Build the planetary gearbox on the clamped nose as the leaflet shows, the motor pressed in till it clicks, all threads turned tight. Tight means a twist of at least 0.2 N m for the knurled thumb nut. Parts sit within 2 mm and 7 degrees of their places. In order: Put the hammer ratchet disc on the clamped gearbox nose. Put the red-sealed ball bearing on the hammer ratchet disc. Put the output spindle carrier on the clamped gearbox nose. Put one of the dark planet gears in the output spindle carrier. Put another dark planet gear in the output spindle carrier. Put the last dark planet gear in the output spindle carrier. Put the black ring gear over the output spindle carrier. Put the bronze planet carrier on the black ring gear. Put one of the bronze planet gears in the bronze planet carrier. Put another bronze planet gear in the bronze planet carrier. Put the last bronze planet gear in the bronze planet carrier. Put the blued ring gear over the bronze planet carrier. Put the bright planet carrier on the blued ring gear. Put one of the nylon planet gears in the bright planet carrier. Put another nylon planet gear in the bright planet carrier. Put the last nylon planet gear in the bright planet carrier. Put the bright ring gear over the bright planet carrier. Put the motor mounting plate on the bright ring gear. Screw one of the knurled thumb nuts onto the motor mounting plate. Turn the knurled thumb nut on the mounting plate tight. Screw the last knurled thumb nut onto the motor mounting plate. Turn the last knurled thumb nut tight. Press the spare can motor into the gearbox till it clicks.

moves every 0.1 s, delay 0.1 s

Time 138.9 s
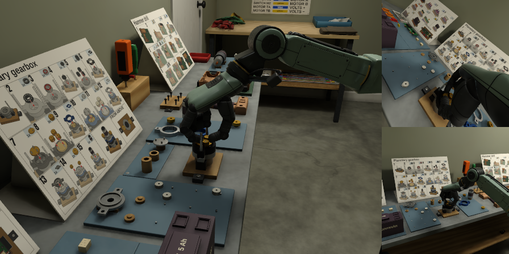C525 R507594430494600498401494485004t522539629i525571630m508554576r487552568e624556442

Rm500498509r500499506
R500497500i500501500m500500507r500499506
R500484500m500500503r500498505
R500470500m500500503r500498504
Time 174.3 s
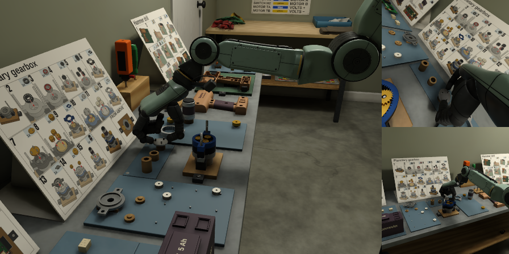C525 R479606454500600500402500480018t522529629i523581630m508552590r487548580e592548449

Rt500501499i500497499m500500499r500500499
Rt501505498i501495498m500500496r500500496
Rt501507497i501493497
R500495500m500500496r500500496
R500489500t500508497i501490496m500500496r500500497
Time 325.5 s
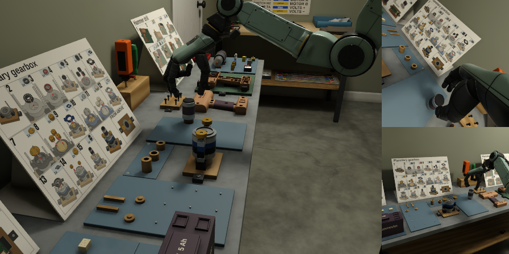C525 R498584494500600500401500487052t519521649i531592650m508592650r487549579e599549461

R500508500
R500516500
R500516500
R500513500
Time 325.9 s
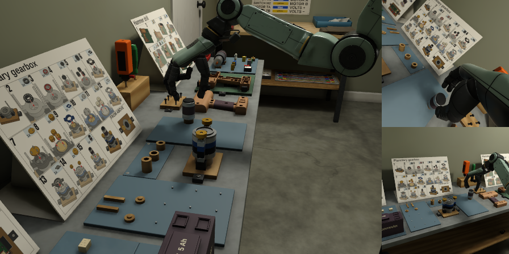C525 R498588494500600500401500488052t519521649i531592650m508592650r487549579e600550460

R500511500
R501510500
R501506500
hold
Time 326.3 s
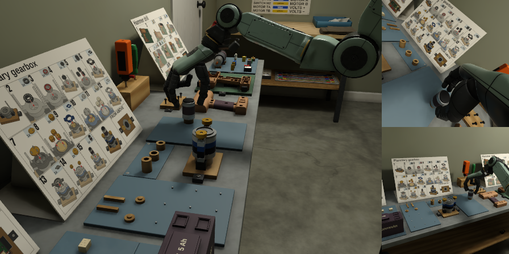C525 R498593494500600500401500488052t519521649i531592650m508592650r487549579e600550460

hold
Rt500503500i500499500m500498500
Rt500506500i500496500m500495500
Rt500506500m500495500
Rt500505500i500496500m500495500
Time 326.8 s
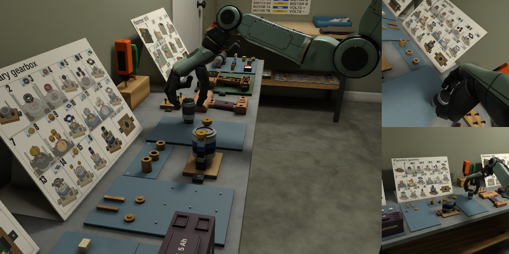C525 R498593494500600500401500488043t519526649i531588650m508587650r487549579e601550460

Rt500504500i500496500m500495500
Rt500503500i500496500m500495500
Rt500504500i500496500m500495500
Rt500499500i500496500m500495500
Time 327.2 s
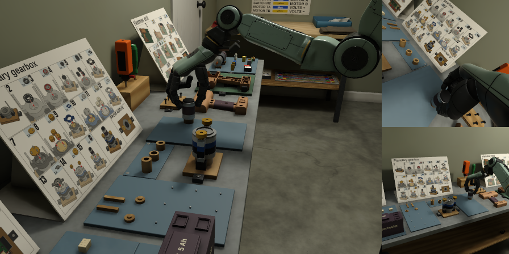C525 R498593494500600500401500488034t520529649i531584650m508581650r487549579e601550460

Ri500496500m500499500
Ri500496501
Ri500496500
Rt501512498i499496499m500493498r500500499
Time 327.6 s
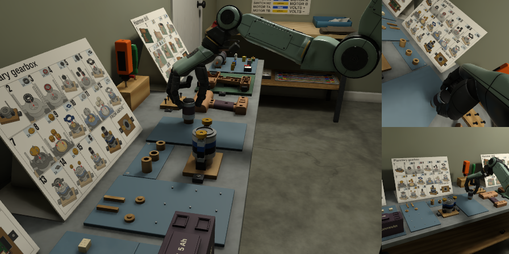C525 R498593494500600500401500488034t519527649i531580651m508581650r487549579e600550460

R500500500t502523494i499491497m499488496r500500496
Rt502523494i499491497
R500498500t502523494i499489497m500488496r500500496
R500493500r500500497
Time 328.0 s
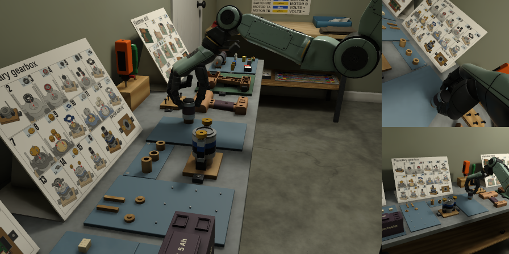C525 R498593494500600500401500488029t520531648i531579650m507579650r487549576e600550460

R500487500t501522494r500500497
R500484500t501525493i498488497m499487495r500501497
R500485500t501522494i498490497m499489496r500501497
R500490499t502525493i498488497m499487495r500501497
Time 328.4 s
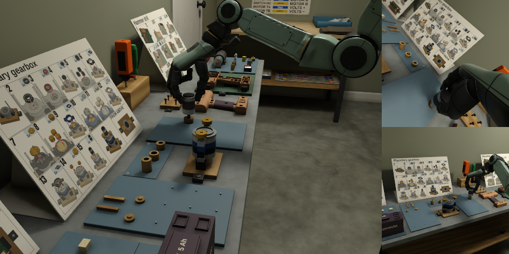C525 R498587494500600500401500488029t520530648i531579650m508578650r487550571e600550460

Rt502528491i498487496m500486494r500501497
Rt503531490i498485495m500484493
Rr500501498
R500497498r499501499
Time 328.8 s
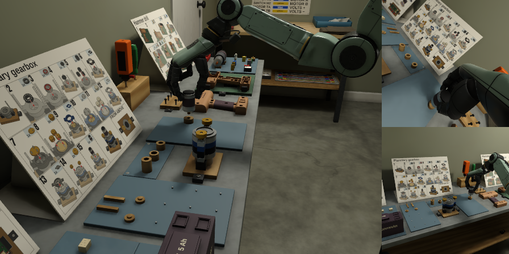C525 R498587494500600500401500488029t520531648i531579650m509578650r487551568e600549460

R502489487
R504481473
R506477462500500499500
R508478456
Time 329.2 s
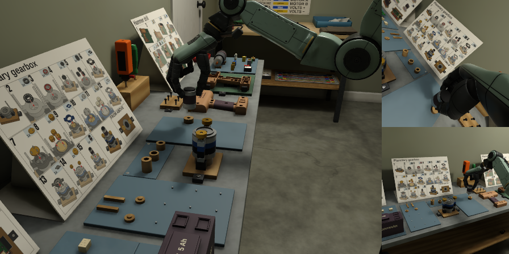C525 R499580484500600500401500488029t520531648i531579650m509578650r486551567e602551456

R507479453
R507481453
R507482452
R508483452
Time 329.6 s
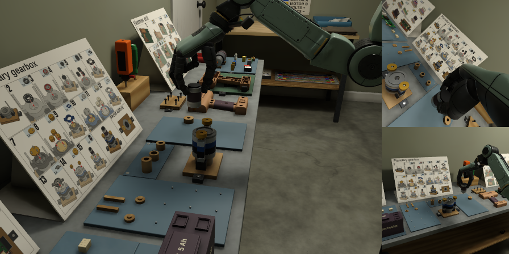C525 R502572466500600500401500488029t520531648i531579650m509578650r486551567e604552451

R508485451
R508488451
R508493451
R507500454499499499500
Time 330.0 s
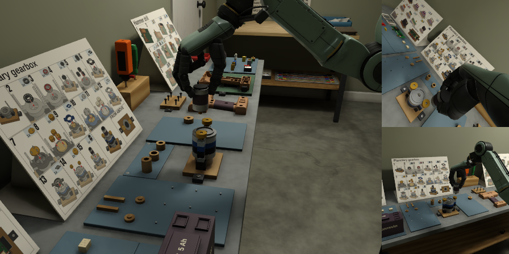C525 R506566441500600500401500488029t520531648i531579650m509578650r486551567e608553444

R505510469
R502516486
R501512497
hold
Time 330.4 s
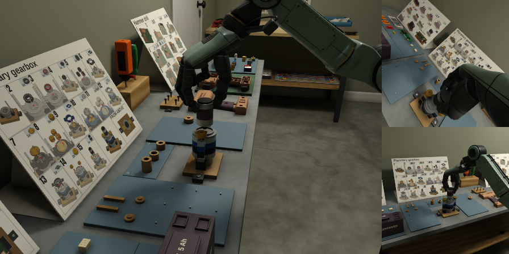C525 R507571433501600500401501487029t520531648i531579650m509578650r486551567e612554442

hold
hold
R500503500
R500507500
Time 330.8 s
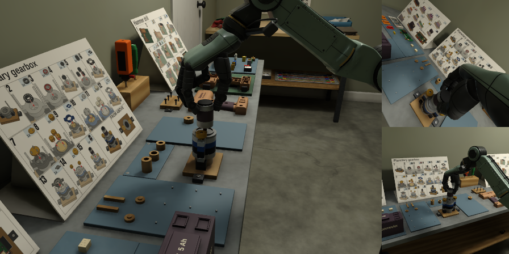C525 R507572433501600500401501487029t520531648i531579650m509578650r486551567e612554442

R500507500
R500504500
hold
R500500500
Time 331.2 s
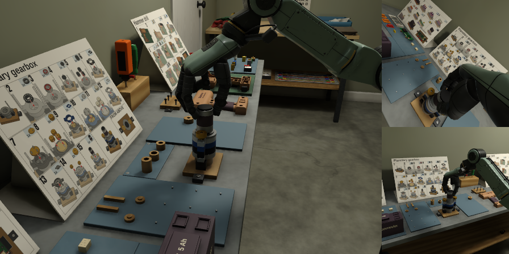C525 R507575433501600500401501487029t520531648i531579650m509578650r486551567e613554442

hold
hold
R500500500
R500502500
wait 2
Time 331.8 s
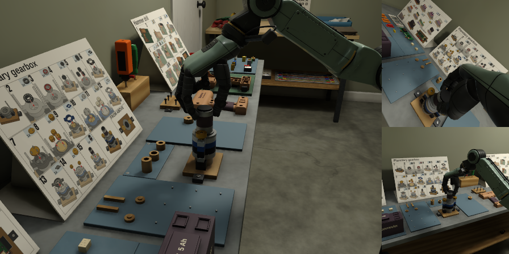C525 R507575433501600500401501487029t520531648i531579650m509578650r486551567e613554442

hold
R500501500
R500503500
R501505500
R501507500i498487496
R500509500
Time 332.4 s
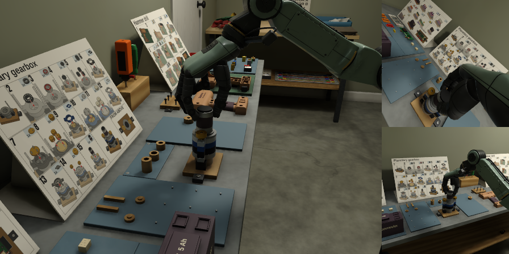C525 R507576433501600500401501487029t520530648i531578650m509578649r486551567e614554442

R500510500
hold
hold
R500506500
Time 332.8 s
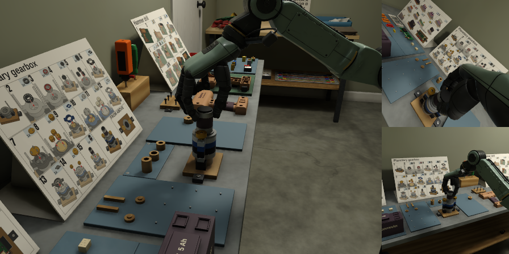C525 R507576433500600499401500487028t520530648i531578649m509578649r486551567e614555442

R500502500
R500500500
R500498500
R500497500
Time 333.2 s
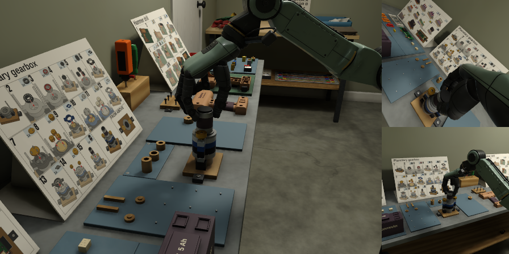C525 R507576433501600500401501487029t520530648i531579650m509578649r486551567e613555442

R500496500
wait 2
R500497500t502524493i498490497m499489496
Rt501508498i499496499m500496499
Rt500499500i500501500m501500500
Rm500501500
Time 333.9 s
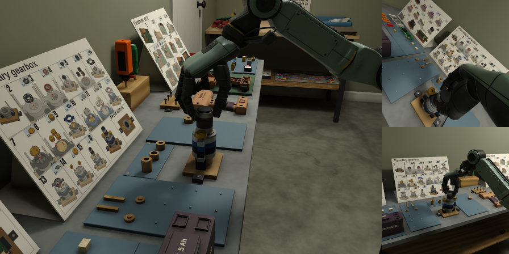C525 R507575433501600500401501487031t520528649i531579650m509579650r486551567e613554442

Ri500501500
Rt500501500i500501500m500501500
Rt500498500i500503500m500503500
Rt500495500i500506500m500508499r500499503
Rt500492499i500509500m500511499r500499506
